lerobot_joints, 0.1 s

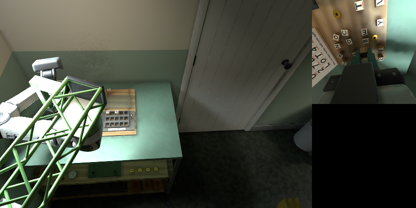R joints -108 92 107 108 -86 -73 67, 565 337 127, 0 0 -100, -92 -38 0, 23. Torso joints 498. Base. Camera -30 -364 1266, 59 14 -79, 31 -95 6
{"j1.pos": -107.7, "j2.pos": 91.6, "j3.pos": 107.2, "j4.pos": 107.5, "j5.pos": -86.2, "j6.pos": -73.2, "j7.pos": 67.3, "grip.pos": 24, "t1.pos": 498.1, "forward.pos": 0.0, "left.pos": 0.0, "turn_left.pos": 0.0}

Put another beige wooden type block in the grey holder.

{"j1.pos": -101.1, "j2.pos": 90.8, "j3.pos": 106.6, "j4.pos": 110.9, "j5.pos": -84.8, "j6.pos": -74.4, "j7.pos": 57.2, "grip.pos": 0, "t1.pos": 501.1, "forward.pos": -0.2, "left.pos": 0.2, "turn_left.pos": 0.0}
